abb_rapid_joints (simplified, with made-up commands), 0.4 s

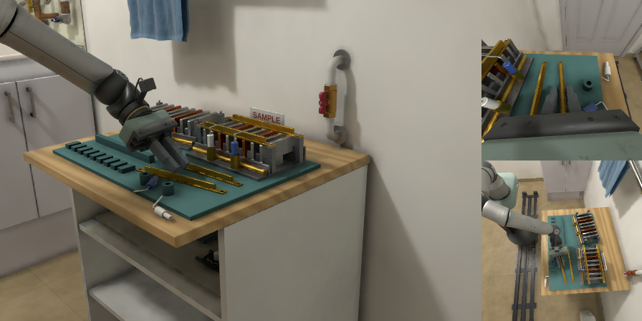R joints -104 -68 -130 93 -128 59 -64, 490 -548 47, 17 -77 -62, -98 -22 0, 18. Torso joints 455. Base. Camera -59 -1367 400, 62 71 -34, 75 -66 -2
MoveAbsJ [-104.3,-68.4,-130.0,92.6,-128.0,59.0,-63.7], v10, fine, tool0;
g_MoveTo 18.3;
Set_torso [455.5];
Set_base [0.0,0.0,0.0];

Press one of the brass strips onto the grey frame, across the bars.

MoveAbsJ [-104.9,-70.4,-130.9,91.8,-129.8,59.0,-62.4], v50, fine, tool0;
Set_base [0.0,-0.2,0.0];
